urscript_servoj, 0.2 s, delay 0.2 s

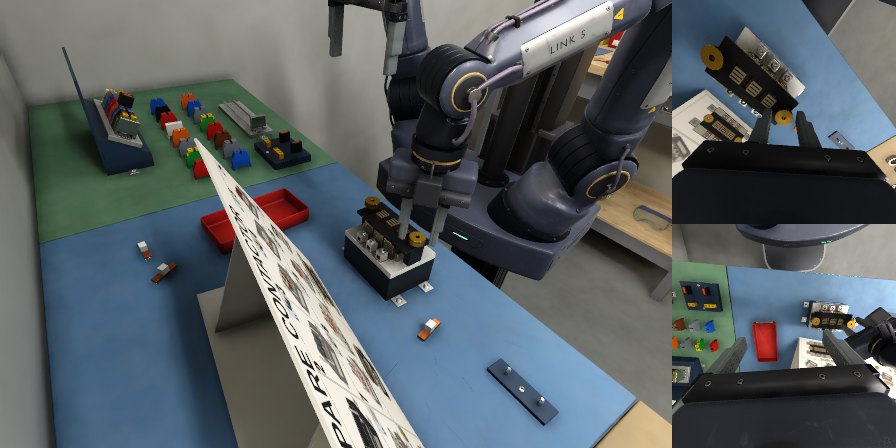R joints -26 11 13 82 -18 100 37, 363 -103 315, 0 0 -100, 0 100 0, 110. L joints -32 24 -12 100 -15 64 57, 427 104 120, 0 0 -100, -48 87 0, 34. Torso joints 462. Camera 834 342 479, -55 -56 -61, -74 67 5
servoj([-0.4488, 0.1884, 0.2229, 1.4281, -0.3177, 1.7463, 0.6506]) # right
rq_move(0) # right
servoj([-0.5668, 0.4220, -0.2172, 1.7445, -0.2654, 1.1233, 1.0004]) # left
rq_move(175) # left
set_torso([0.462])

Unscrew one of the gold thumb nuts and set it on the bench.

servoj([-0.4187, 0.4160, -0.0268, 1.7436, -0.3430, 1.1433, 0.1058]) # left
